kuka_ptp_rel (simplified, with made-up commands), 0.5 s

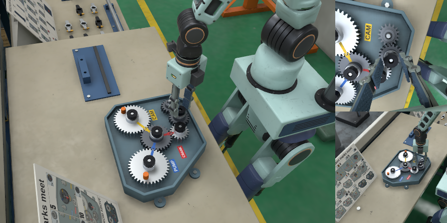R joints -12 9 -20 145 6 26 -127, 299 -32 101, 0 0 -100, -91 -41 1, 40. Torso joints 405. Base. Camera 605 551 828, -27 -60 -75, -94 34 7

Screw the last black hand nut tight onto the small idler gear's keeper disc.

GRIP(18.2)
